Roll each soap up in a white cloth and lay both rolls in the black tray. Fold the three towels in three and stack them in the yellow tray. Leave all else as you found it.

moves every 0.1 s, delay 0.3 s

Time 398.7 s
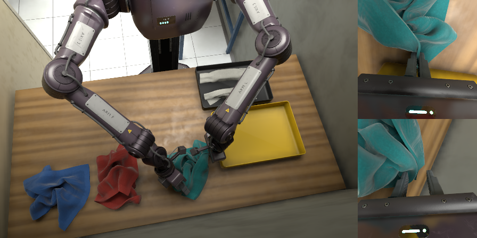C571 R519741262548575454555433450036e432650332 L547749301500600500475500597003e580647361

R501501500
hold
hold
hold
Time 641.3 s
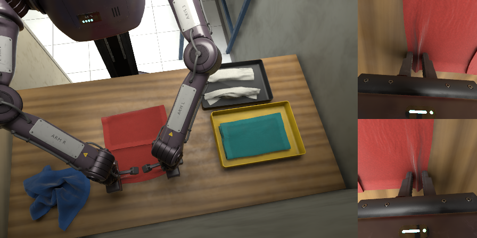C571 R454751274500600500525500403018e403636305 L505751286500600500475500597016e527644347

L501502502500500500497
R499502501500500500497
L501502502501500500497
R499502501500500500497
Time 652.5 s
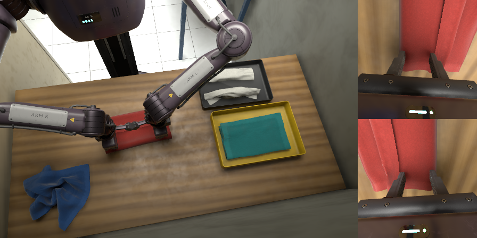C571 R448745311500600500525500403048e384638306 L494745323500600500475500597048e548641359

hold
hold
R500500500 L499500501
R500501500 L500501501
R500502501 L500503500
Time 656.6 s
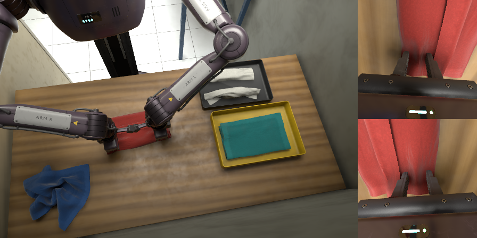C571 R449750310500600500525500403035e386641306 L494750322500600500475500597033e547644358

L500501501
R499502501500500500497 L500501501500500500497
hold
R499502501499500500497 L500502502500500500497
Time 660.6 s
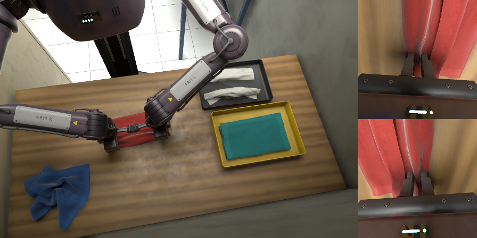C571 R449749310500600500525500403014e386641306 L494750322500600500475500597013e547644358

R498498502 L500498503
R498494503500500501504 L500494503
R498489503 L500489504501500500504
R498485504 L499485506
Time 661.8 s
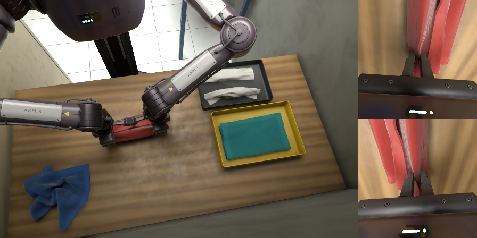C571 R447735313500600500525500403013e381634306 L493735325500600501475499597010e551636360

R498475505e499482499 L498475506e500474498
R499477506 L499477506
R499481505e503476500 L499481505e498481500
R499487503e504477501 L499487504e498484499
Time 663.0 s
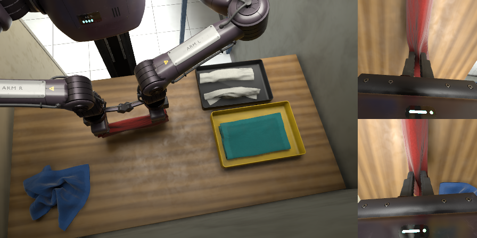C571 R446716317500600500525500403013e380618306 L492716329500600501475499597010e552618360

hold
hold
hold
hold
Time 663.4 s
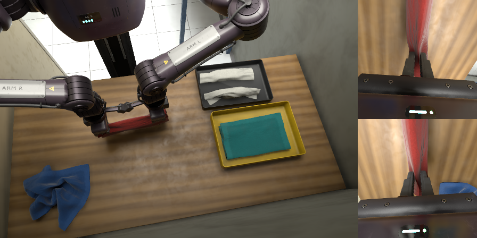C571 R446716317500600500525500403013e380618306 L492716329500600501475499597010e552618360

hold
hold
hold
hold
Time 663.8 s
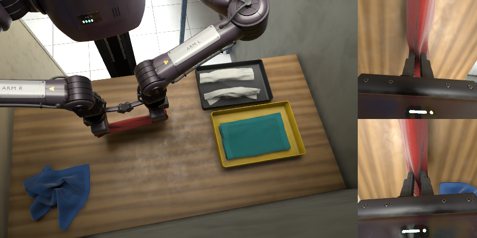C571 R446716317500600500525500403013e380618306 L492716329500600501475499597010e552618360

hold
hold
hold
hold
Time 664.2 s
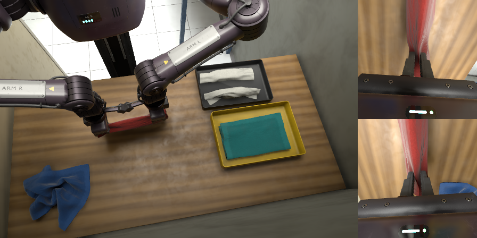C571 R446716317500600500525500403013e380618306 L492716329500600501475499597010e552618360

hold
hold
hold
hold
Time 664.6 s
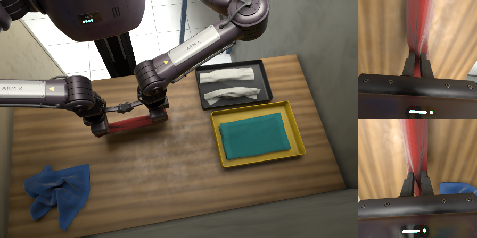C571 R446716317500600500525500403013e380618306 L492716329500600501475499597010e552618360

hold
hold
hold
hold
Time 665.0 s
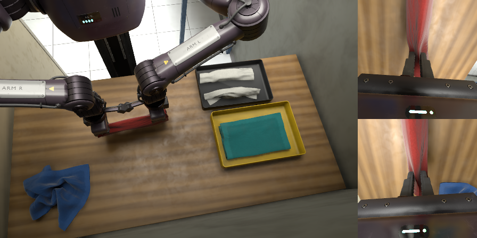C571 R446716317500600500525500403013e380618306 L492716329500600501475499597010e552618360

hold
hold
hold
hold
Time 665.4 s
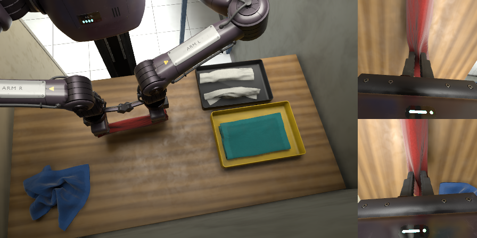C571 R446716317500600500525500403013e380618306 L492716329500600501475499597010e552618360

hold
hold
hold
hold
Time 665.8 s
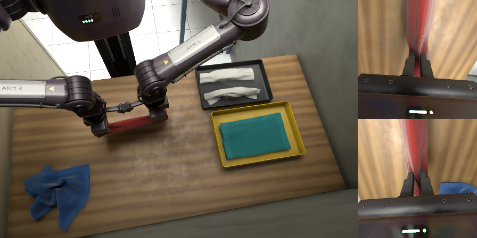C571 R446716317500600500525500403013e380618306 L492716329500600501475499597010e552618360

hold
hold
R502496501 L503497500
R505494501499501500500 L506494499
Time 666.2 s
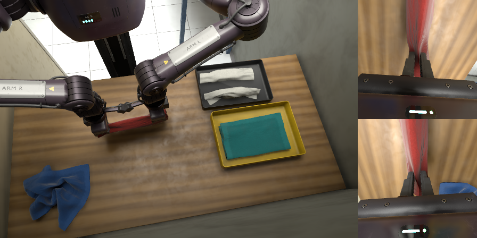C571 R446716317500600500525500403013e380618306 L492716329500600501475499597010e552618360

R511490500499502500500 L511491498499502499500e503489505
R516487499500503500500e516489499 L516488496499503499500e504480508
R520487500500503500500e522484500 L521487495499503500500e506484511
R524489500500503500500e524488500 L524489495500503500500
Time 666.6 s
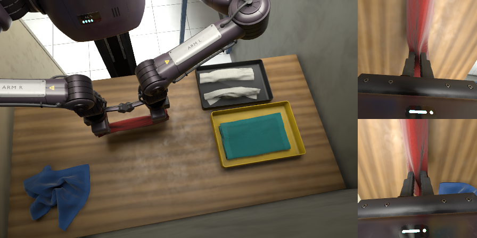C571 R448714317500600500524500403013e382617306 L494714328500600501476499597010e553616362

R527492501500504500500e527495500 L528492496500504500500
R528495502499504500500 L529496496499504500500
R528498503499504500500 L529498496499504500500
R528499504500504499500 L529499497500504499500
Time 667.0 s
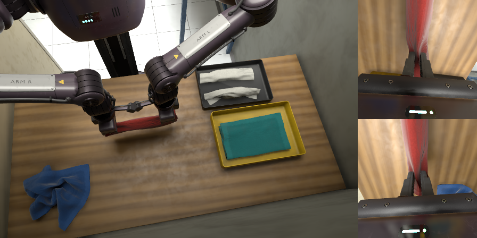C571 R458709316500600500519500402013e393611306 L503709326500600500481500598010e558611368

R528499504500503499504e529494505 L530499497500503499500
R528500503500503500500e531491507 L529499497500503500500
R528499502500504500500e530498507 L529499497500504500500
R527499503500504500500e526503506 L529499497500504499500
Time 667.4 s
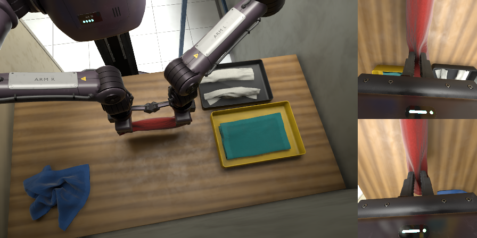C571 R471709317500600500514500401013e405611307 L517709323500600500487500599010e563611375

R524499503500503499500e523504506 L525499497500503499500
R520499502500503499500 L521499498500502500500
R514499501 L514499499499502500500
R508499502 L508499499
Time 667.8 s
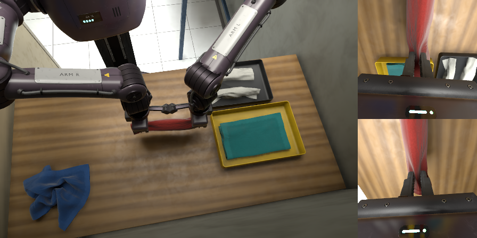C571 R484709318499600500509500400012e417611309 L530709321500600500492500600010e566610380

R502499501500501500500 L503499500
R499500501
L499499501
hold
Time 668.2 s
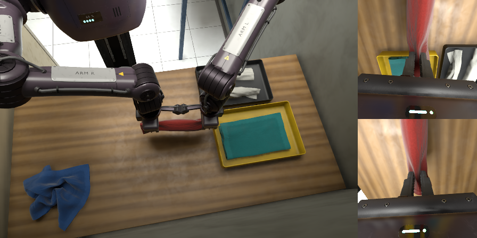C571 R490709318500600500507500400012e421611311 L536709321500600499494501600010e567611382

hold
hold
R498499500 L498498501
hold
R497499500 L497499500
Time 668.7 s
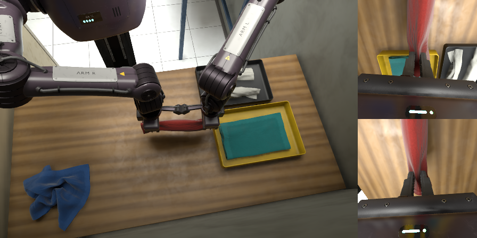C571 R490709318500600500506500400012e422612311 L537709321500600499494501600010e567611382

hold
L499499501
R499499501
B500502500
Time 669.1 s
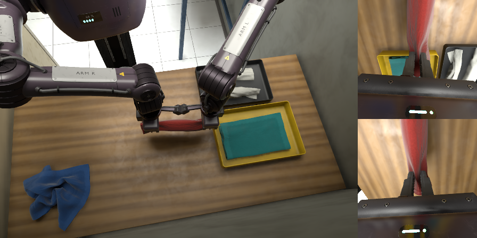C571 R489709318500600500506500400012e421612311 L536709320500600499494501600010e567611382

B502508502
B504518505
B507528507
B509537509
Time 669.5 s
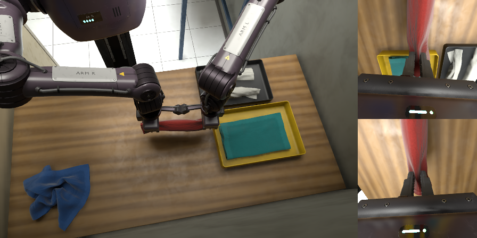C571 R490709318500600500506500400012e422612311 L537709321500600499494501600010e567611382

B510543511
B511549513
B512552514
B512554514
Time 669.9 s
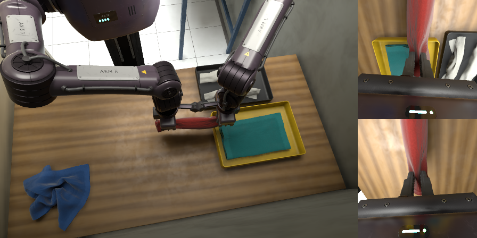C571 R506709320500600500509500400012e435612311 L552709324501600499491501600010e579611386

B512554514
B512552513
B511548512
B510542511
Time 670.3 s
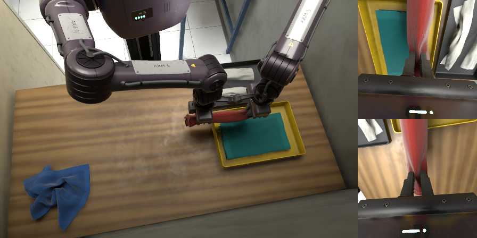C571 R538709327499600500513500401012e470612315 L584709333500600499487501599010e610611397

B508536510
B506527507
B504518505
B502508503
